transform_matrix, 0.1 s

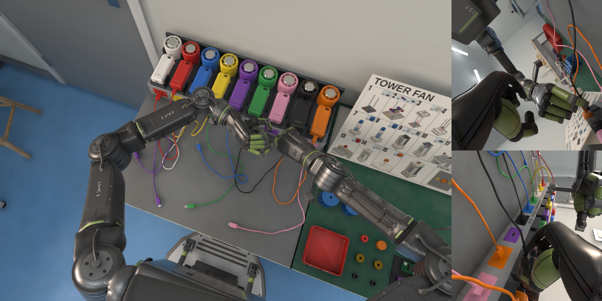R 562 -81 92, 77 3 -64, -6 100 -2, 2, tips 19 34 107, 18 57 108, 6 45 63, -10 43 56, -22 42 51. L 504 -27 187, 38 -93 -3, 93 38 0, 15, tips 17 -26 107, 18 -68 107, 7 -43 74, -10 -41 66, -21 -39 60. Base. Camera 176 1 951, 30 10 -95, 35 -94 1
right matrix: -0.639 -0.057 0.767 0.562 -0.049 0.998 0.033 -0.081 -0.768 -0.017 -0.641 0.092; gripper: 0.002; thumb: 0.019 0.034 0.107; index: 0.018 0.057 0.108; middle: 0.006 0.045 0.063; ring: -0.010 0.043 0.056; little: -0.022 0.042 0.051
left matrix: -0.008 0.926 0.378 0.504 0.027 0.378 -0.926 -0.027 -1.000 0.003 -0.028 0.187; gripper: 0.015; thumb: 0.017 -0.026 0.107; index: 0.018 -0.068 0.107; middle: 0.007 -0.043 0.074; ring: -0.010 -0.041 0.066; little: -0.021 -0.039 0.060
base: 0.000 0.000 0.000

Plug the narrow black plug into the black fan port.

right matrix: -0.644 -0.055 0.763 0.569 -0.041 0.998 0.037 -0.080 -0.764 -0.007 -0.645 0.095; gripper: 0.000; thumb: 0.019 0.046 0.100; index: 0.020 0.046 0.101
left matrix: -0.008 0.926 0.377 0.504 0.028 0.378 -0.926 -0.027 -1.000 0.003 -0.029 0.187; middle: 0.007 -0.043 0.073; little: -0.022 -0.039 0.059
